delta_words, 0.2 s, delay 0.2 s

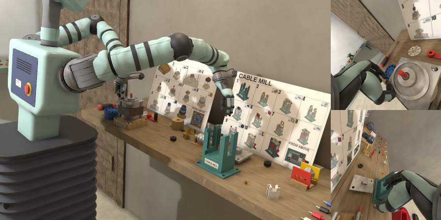R 259 436 1341, 0 100 0, 24 0 -97, 42, tips 13 12 104, 17 66 105, 3 66 105. L -178 490 1603, 0 100 0, 40 0 -92, 8, tips 15 -25 91, 14 -55 92, 6 -37 62. Base. Camera 612, 2 32 95, 100 -6 0

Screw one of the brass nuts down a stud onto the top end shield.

R right 0 close 1t500500500i500500500m500501500 L down 1 near 1 ccw 9t500500500i500500500m500500500
